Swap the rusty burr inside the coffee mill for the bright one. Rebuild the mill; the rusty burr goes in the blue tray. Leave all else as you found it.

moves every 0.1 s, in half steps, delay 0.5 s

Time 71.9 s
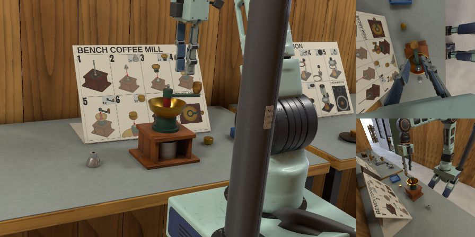C518 R508562558500600500554500416034e529479474

R500518500499500502500
R500536500498500503500
R500550500
R500550500500500503500
R500540500499500504500
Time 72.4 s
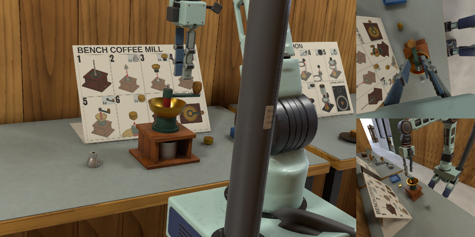C518 R508565557500600500548500412034e529479473

R503528500498500503473
R500512500499500502500
R500504500500500503500
R500500500
hold
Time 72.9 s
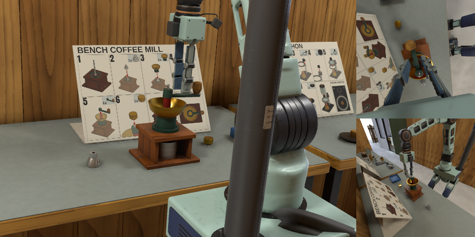C518 R508575557498600499548500412034e528480475

hold
hold
hold
R500482500
R500464500
